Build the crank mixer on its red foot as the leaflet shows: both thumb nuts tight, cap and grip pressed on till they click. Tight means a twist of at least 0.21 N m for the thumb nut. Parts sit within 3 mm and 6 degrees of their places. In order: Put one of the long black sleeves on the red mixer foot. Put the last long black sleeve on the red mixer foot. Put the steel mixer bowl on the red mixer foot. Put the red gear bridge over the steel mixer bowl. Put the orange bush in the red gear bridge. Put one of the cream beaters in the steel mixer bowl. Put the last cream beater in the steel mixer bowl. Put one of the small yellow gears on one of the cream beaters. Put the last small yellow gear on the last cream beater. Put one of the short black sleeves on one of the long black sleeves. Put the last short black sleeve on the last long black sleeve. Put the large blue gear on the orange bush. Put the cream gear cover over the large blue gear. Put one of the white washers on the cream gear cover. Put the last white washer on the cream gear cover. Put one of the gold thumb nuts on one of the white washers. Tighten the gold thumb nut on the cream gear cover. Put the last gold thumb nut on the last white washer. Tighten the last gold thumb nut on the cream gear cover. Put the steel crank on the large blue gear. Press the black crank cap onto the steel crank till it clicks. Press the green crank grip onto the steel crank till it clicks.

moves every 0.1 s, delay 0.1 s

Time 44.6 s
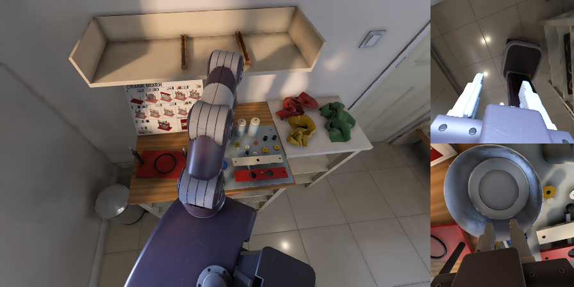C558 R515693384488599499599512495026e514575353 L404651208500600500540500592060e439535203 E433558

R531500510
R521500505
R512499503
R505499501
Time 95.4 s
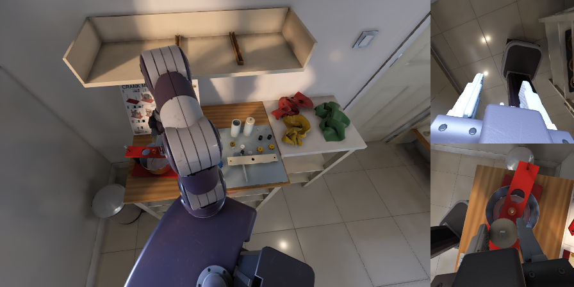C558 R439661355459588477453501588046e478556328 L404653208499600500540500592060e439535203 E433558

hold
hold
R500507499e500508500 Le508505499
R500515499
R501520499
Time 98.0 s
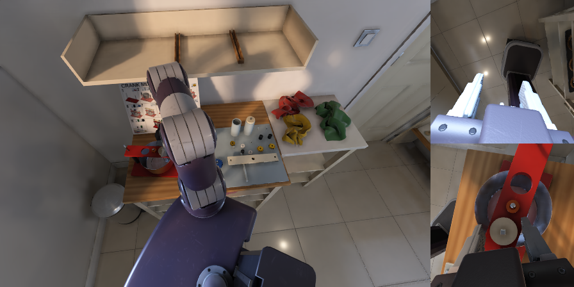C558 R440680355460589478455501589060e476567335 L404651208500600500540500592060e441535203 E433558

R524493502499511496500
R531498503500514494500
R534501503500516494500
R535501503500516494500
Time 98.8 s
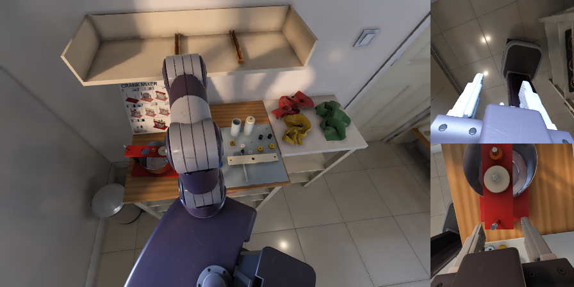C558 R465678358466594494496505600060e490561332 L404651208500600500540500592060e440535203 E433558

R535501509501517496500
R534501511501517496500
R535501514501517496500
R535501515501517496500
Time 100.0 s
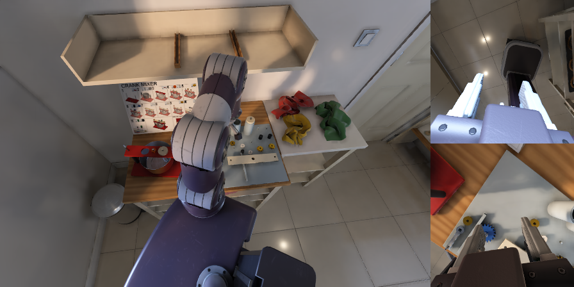C558 R509679377480596521566498575060e511563334 L404651208499600500540500592060e440535203 E433558

R535500522503517501500
R536500524504517501500
R536500526504517501500e517508510 Le501500500
R535499528504517501500
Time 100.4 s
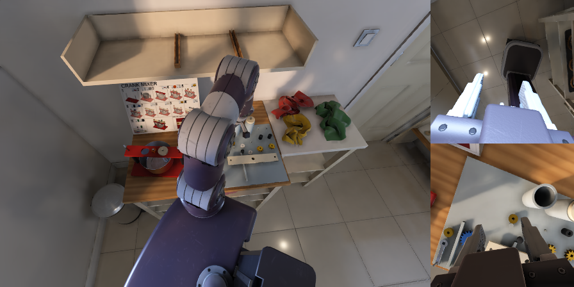C558 R524679387484594529583496556060e518567337 L404651208499600500540500592060e440535203 E433558

R534500529505517502500
R535499529505517503500
R535499528505516503500
R532499527505515503500
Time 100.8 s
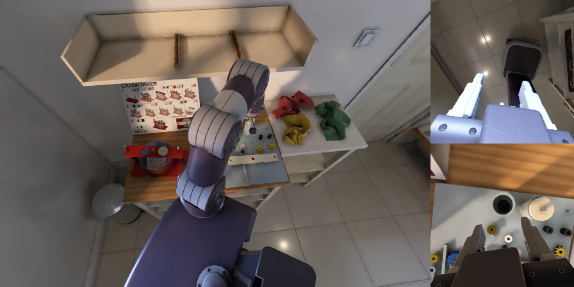C558 R539680399489592538594497534060e525572341 L404651208499600500540500592060e440535203 E433558

R528499524505514502500
R523498519504511502500
R516498513503508501500
R510499508502505501500
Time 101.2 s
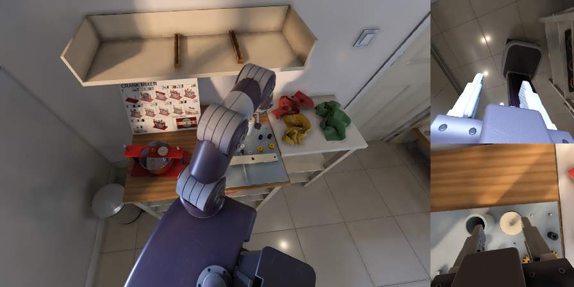C558 R551680408493589544599500517060e530577343 L403651208499600500540500592060e440535203 E433558

R504499505
hold
hold
hold
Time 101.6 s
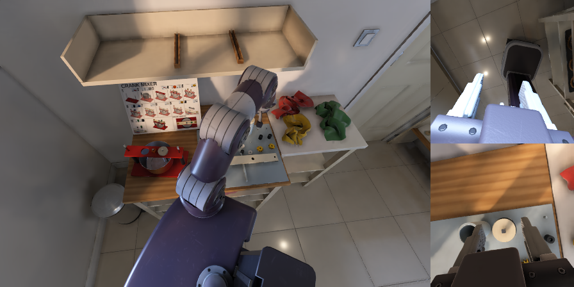C558 R553680410493589546599500514060e530578343 L403651208499600500540500592060e440535203 E433558

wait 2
R499499499
R498498499
hold
R499499499
hold
R500501499
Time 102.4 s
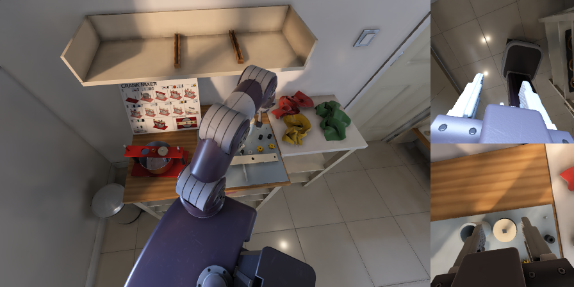C558 R552680410493589546599500514060e530578343 L404651208499600500540500592060e440535203 E433558

R500507498
R499515498501501500500
R499519499
R500520499
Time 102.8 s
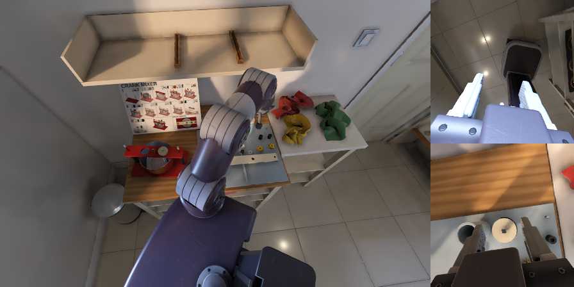C558 R552684410494588546599500513060e531582344 L403651208499600500540500592060e440535203 E433558

R500515499
R499509499
hold
hold
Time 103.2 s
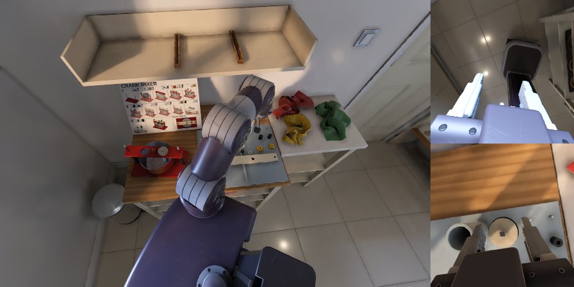C558 R552690410494588546599500513060e531586345 L403651208499600500540500592060e440535203 E433558

hold
R500499499500500500460
R500499499500500500460
R499499499500500500460
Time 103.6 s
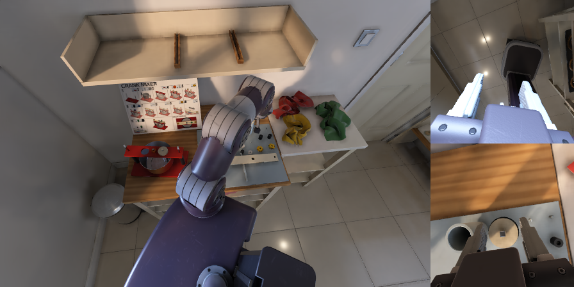C558 R552690410494588546599500513046e531586345 L404651208499600500540500592060e440535203 E433558

R499499499500500500490
R499499499500500500490
R499499499500500500490
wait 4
R500488499
R500475499
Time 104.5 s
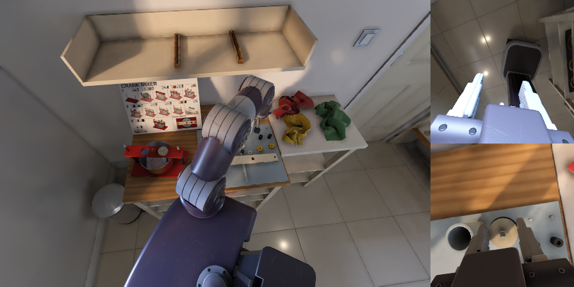C558 R552689409494588546599500513046e531585344 L403651208499600500540500592060e440535203 E433558

R500459500
R499450499
R499450499
R499456499
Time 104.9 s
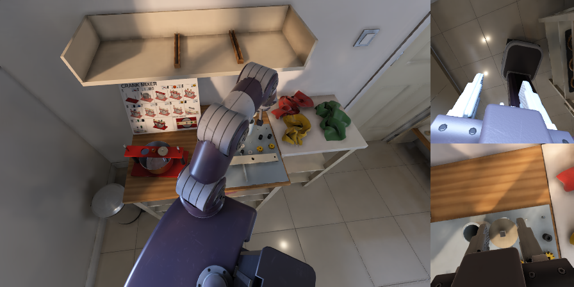C558 R552670409494588547599500513046e528571341 L403651208499600500540500592060e440535203 E433558

R497467499
R492477498
R479484493
R465489486
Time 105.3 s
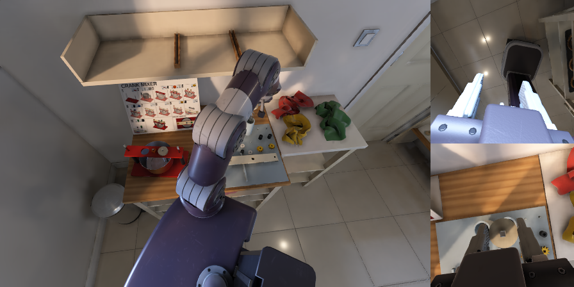C558 R548660408494588546599500513046e524562337 L403651208499600500540500592060e440535203 E433558

R455490482499497498500
R451491480497494496500
R453493480496491493500
R457495482494488492500
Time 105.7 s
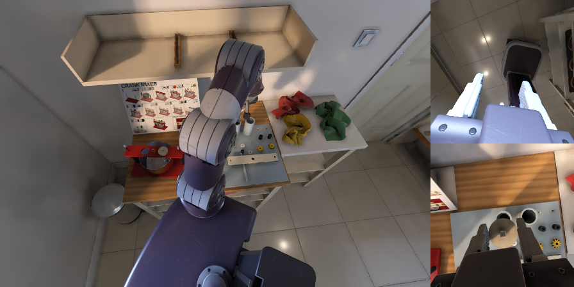C558 R529656401497590544598494520046e513554332 L404651208499600500540500592060e440535203 E433558

R460496483493486491500
R461497483493485490500
R460497483493484491500
R459497483493483492500
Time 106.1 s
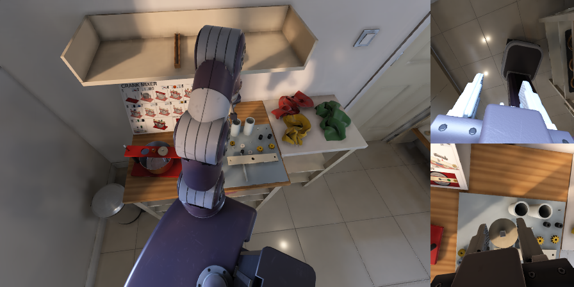C558 R512655394501594534589484542046e503547331 L404651208499600500540500592060e440535203 E433558

R458496483494483494500
R457496482495482495500
R458496483495482497500
R457496483495482498500
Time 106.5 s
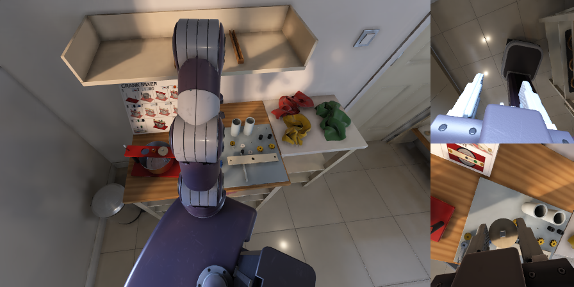C558 R495654387501596527574481564046e494544329 L404651208499600500540500592060e441535203 E433558

R456495483496482499500
R457496482497482499500
R457496482497481499500
R456496482497481500500
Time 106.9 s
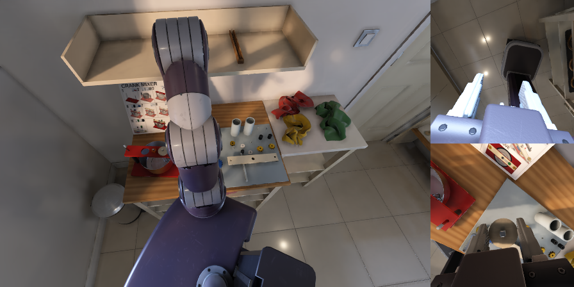C558 R477653380498598522554483582046e486542325 L404651208499600500540500592060e441535203 E433558

R456495483498481500500
R456496483499481500500
R456496483498481500500
R457496484498482502500
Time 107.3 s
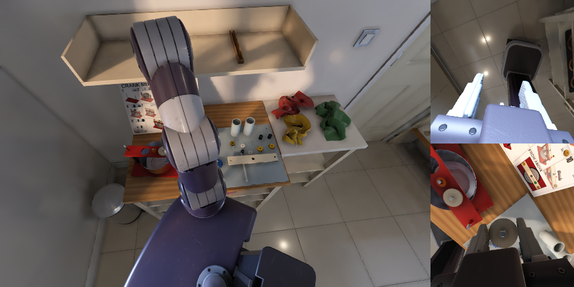C558 R458651373494598518529484594046e479541322 L404651208499600500540500592060e441535203 E433558

R458495484497482504500
R460495484496483506500
R463496484495484507500
R466496486494485509500
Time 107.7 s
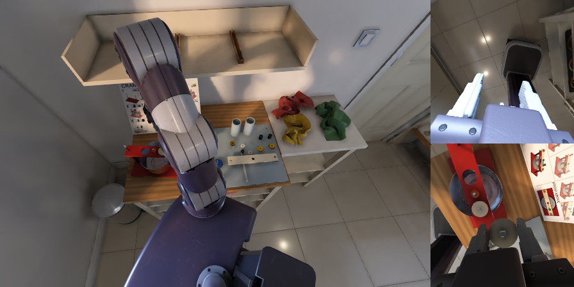C558 R441650367484598510506490599046e475542321 L404651208499600500540500592060e441535203 E433558

R467496486494485511500
R467496487494486512500
R469496487495487512500
R470496487495487512500
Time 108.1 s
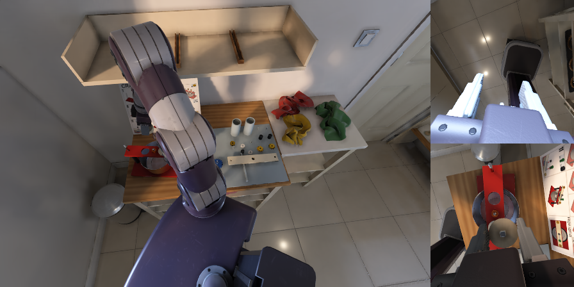C558 R427649361468595497486498599046e472544322 L404651208499600500540500592060e441535203 E433558

R473496489496488511500e492505509 Le501500500
R477500490497490510500
R483509493498493508500
R489518495498496505500
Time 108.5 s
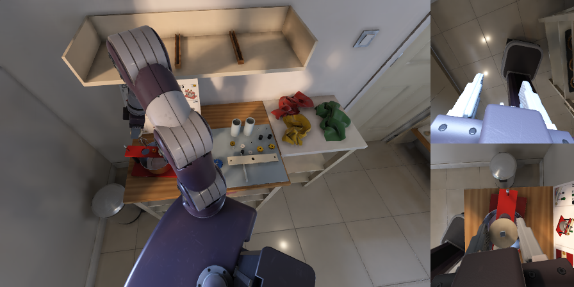C558 R418651357457590487472500596046e469547326 L404652208500600500540500592060e441535203 E433558

R495518498499498503500
R499514499
R501506499
R501501499
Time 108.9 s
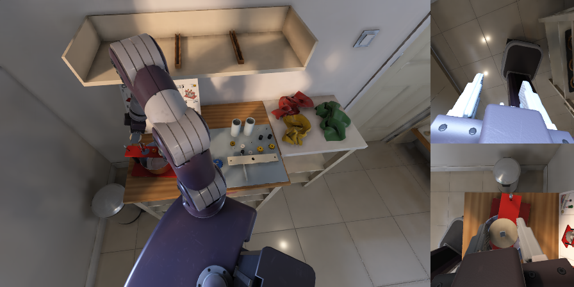C558 R416657356455588485470501595046e467552329 L404652208500600500540500592060e441535203 E433558

hold
hold
R501499500
hold
R502499500
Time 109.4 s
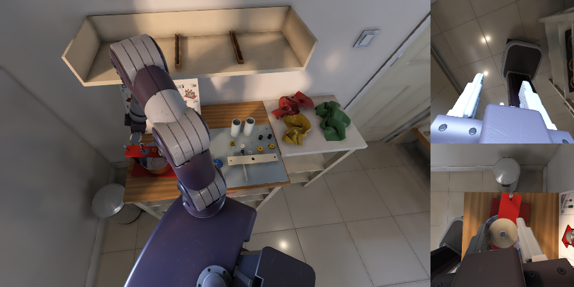C558 R416657356455588486470500595046e467552329 L404652208500600500540500592060e441535203 E433558

R502499500
hold
hold
hold
R501501499
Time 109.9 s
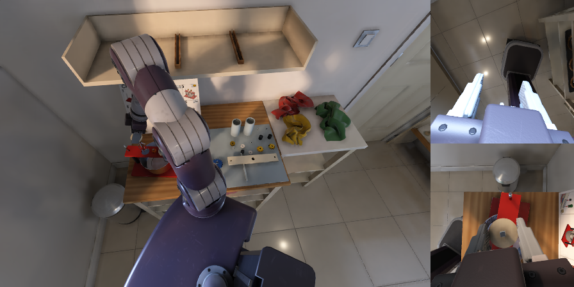C558 R416657357455588486470500595046e467552329 L404652208500600500540500592060e441535203 E433558

R501503499
R500504499
R500504499
R501504499
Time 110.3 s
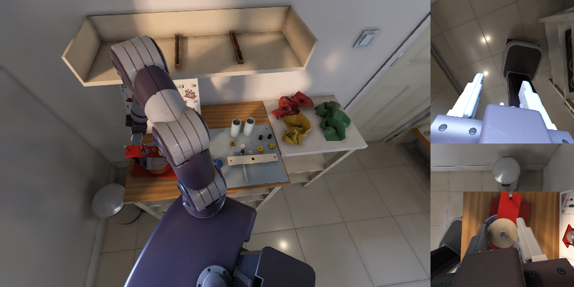C558 R416659357455588485470501595046e466553330 L404652208500600500540500592060e441535203 E433558

R501503499
hold
hold
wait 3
R501499498
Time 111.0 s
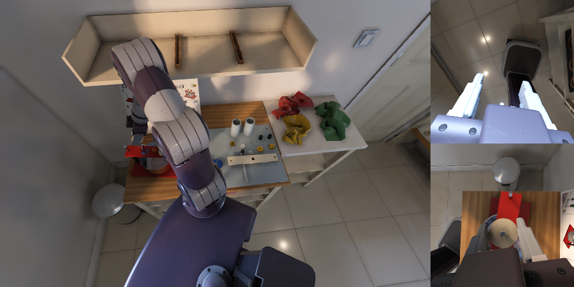C558 R416660356455588486470500595046e466554330 L404652208500600500540500592060e441535203 E433558

hold
hold
hold
R501506499
R501515499
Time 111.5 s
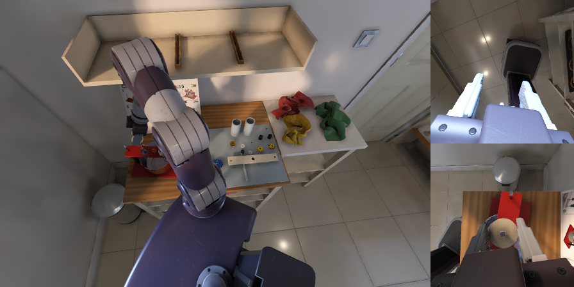C558 R416660356455588486470500595046e465554331 L404652208500600500540500592060e441535203 E433558

R501521499
R501523500
R501524500
R501525499
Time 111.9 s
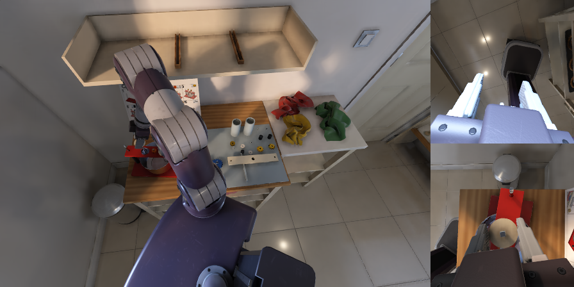C558 R416670356455588485470501595046e463561335 L404652208499600500540500592060e441535203 E433558

R501524499
R501523499
R501521499
R501517499
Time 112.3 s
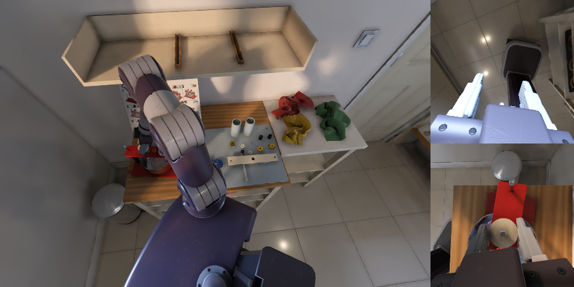C558 R416681356455588485470501595046e461569338 L404652208499600500540500592060e441535203 E433558

R501511499
R501506499
hold
R501500499
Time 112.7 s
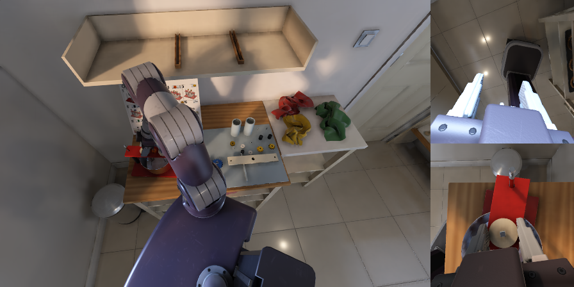C558 R416685356455588486470500595046e460572339 L404652208499600500540500592060e441535203 E433558

hold
hold
R501499500
hold
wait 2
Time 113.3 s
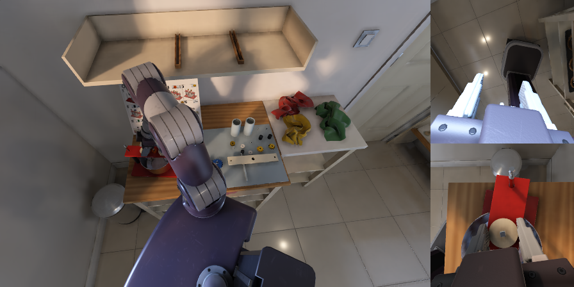C558 R417685356455588485470500595046e460572339 L404652208500600500540500592060e441535203 E433558

R500499499500500500514
R500499499500500500513
hold
R501499499
R501495499
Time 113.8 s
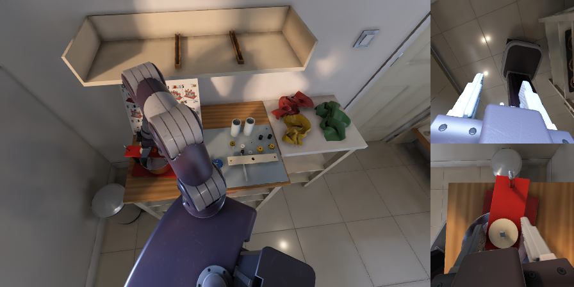C558 R416685356455588485470501595059e460572339 L404652208500600500540500592060e441535203 E433558

R502486499
R505475500500501499500
R513466501498504498500
R523466502497508497500
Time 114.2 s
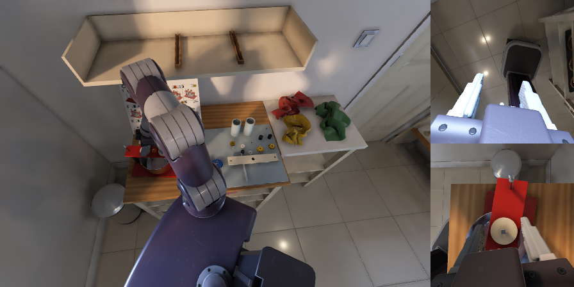C558 R418678356456589486471501596059e463564336 L404652208500600500540500592060e441535203 E433558

R535475504495511495500
R543487505494514494500
R546495506494515494500
R548499506494516493490
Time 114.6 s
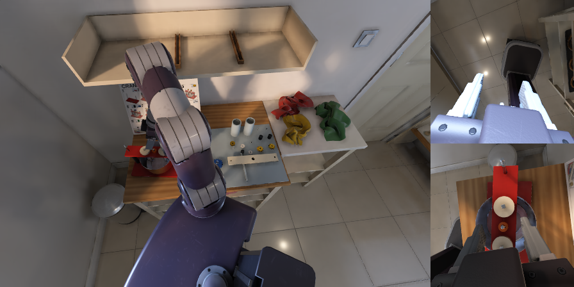C558 R433669359459590488489509599059e473556335 L404652208500600500540500592060e441535203 E433558

R550501506494517492500
R550501506494517493500
R549500505495516493500
R549500505495516493500
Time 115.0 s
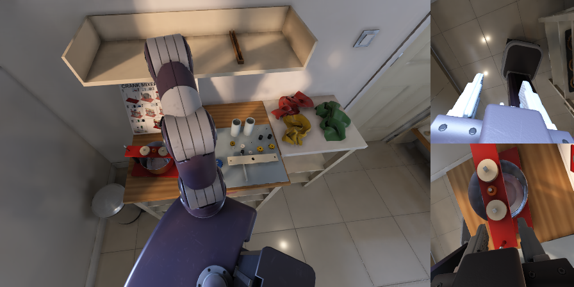C558 R453669361465593489515517597049e483554337 L404652208500600500540500592060e441535203 E433558

R549500506495517493500
R549501506496518493500
R549501506496517493500
R549500506496517493500
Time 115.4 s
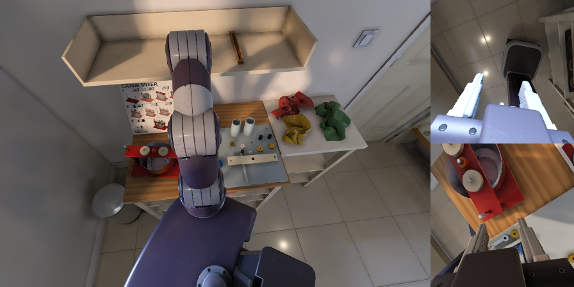C558 R474669364470595491540521589049e494552338 L404652208500600500540500592060e441535203 E433558

R550500506496518493500
R549500506497518493500
R549500506497517493500
R549501506497517493500
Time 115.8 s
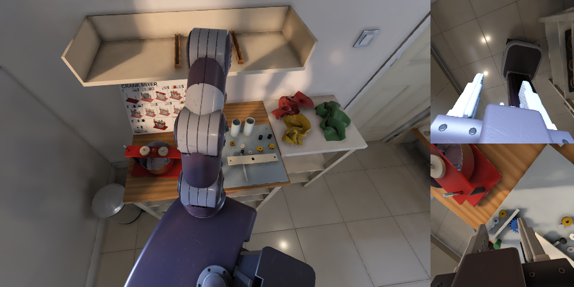C558 R494669367476597493563521575049e504552338 L404651208499600500540500592060e441535203 E433558

R549502506498518493500
R549504506498518493500
R549508506498518494500
R548515506498518494500
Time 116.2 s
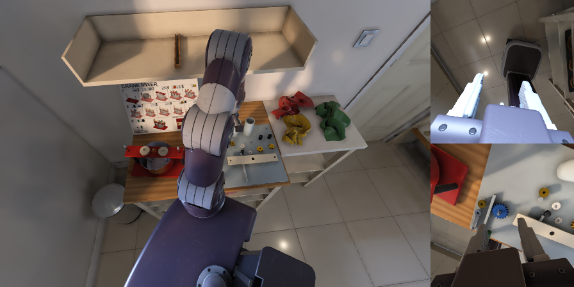C558 R515671370483598494581517555049e514555339 L404651208499600500540500592060e441535203 E433558

R548522506499518494500
R547528506500517494500
R545533505500516494500
R543535505500516494500
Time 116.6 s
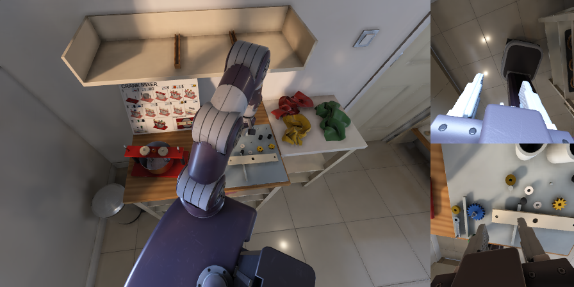C558 R535681372489599496594512532049e526566343 L404651208499600500540500592060e440535203 E433558

R542536505500516494500
R541535505500516495500
R541535505501515495500
R538532504501514495500
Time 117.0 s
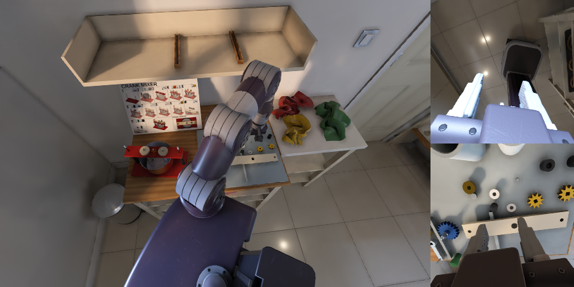C558 R553696375494600497599506510049e536581346 L403651208499600500540500592060e440535203 E433558

R533529503501513496500
R526522503501510496500
R517514502501507497500
R509508501501504498500
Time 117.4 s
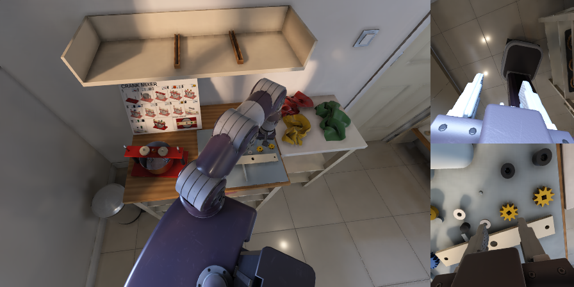C558 R566707376499600499600501493049e542593347 L403651208499600500540500592060e440535203 E433558

R504503500
hold
hold
hold
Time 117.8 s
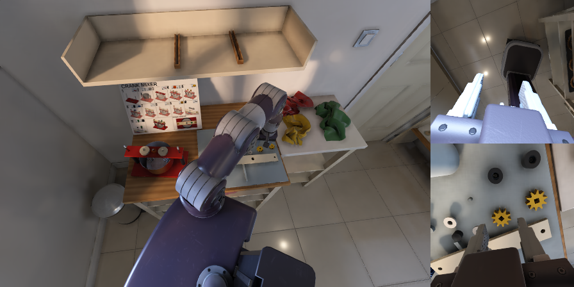C558 R568709377500600499600500491049e542594347 L403651208499600500540500592060e440535203 E433558

hold
hold
R498499500
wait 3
R499508499
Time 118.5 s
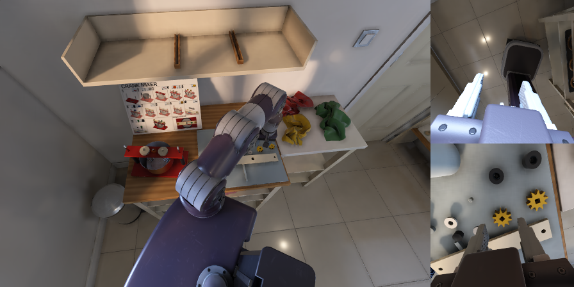C558 R567709377500600499600500491049e542594347 L403651208499600500540500592060e440535203 E433558

R499516500
R499520500
R500519500
R499515499
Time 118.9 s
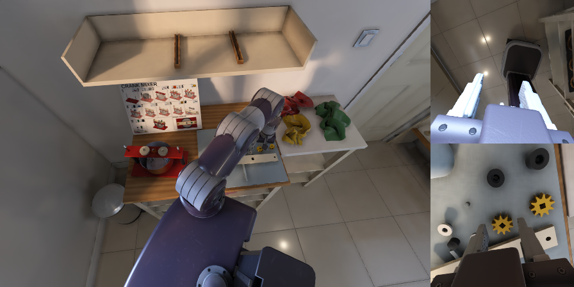C558 R567717377500600499600500491049e543602348 L403651208499600500540500592060e440535203 E433558

R499508499
R499503499
hold
hold
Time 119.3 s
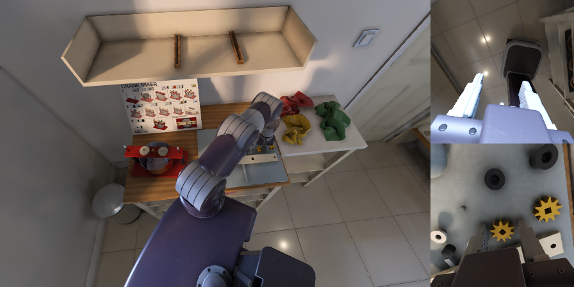C558 R567720377500600499600500491049e543604348 L403651208499600500540500592060e440535203 E433558

R499499499500500500460
R499499499500500500460
R500499499500500500465
hold
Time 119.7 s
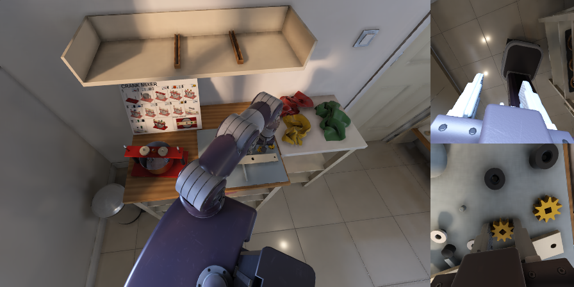C558 R567720377500600499600500491035e543604348 L403651208499600500540500592060e440535203 E433558

hold
hold
R498488499
R495478498501499500500
R485474493500496500500
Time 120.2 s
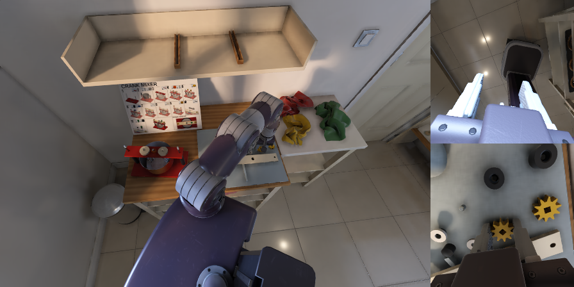C558 R567717377500600500600500491035e542599347 L403651207499600500540500592060e440535203 E433558

R473477487499493500500
R461482482499489500500
R453485478500486500500
R449486477500485500500
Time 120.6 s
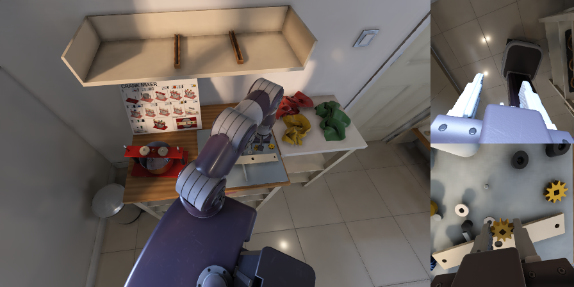C558 R555708371501600500600499504035e535586347 L403651208499600500540500592060e440535203 E433558

R449487476499486501500e476475504 Le501500500
R448487475499486501500
R449487476500485501500
R448487476500485501500
